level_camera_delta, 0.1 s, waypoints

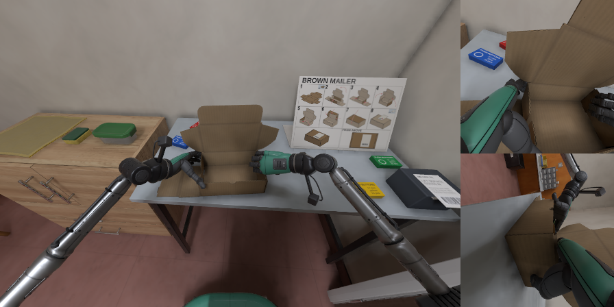R 110 435 383, -23 71 67, -97 -16 -16, 7, tips 13 37 122, 20 60 125, 4 60 124, -13 59 122, -28 60 110. L -84 416 350, 80 60 0, 14 -18 -97, 96, tips 15 36 106, 21 -130 107, 4 -130 108, -12 -130 104, -31 -124 85. Base. Head 0 34. Camera 468, 0 69 73, 100 0 0

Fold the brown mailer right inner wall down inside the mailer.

R502516502500501488493t507508499i501493498m500494496r501496498l499498500 L501507501502501499499t488496502i500502501m500500500r500500500l500499499 B500501500 E501497
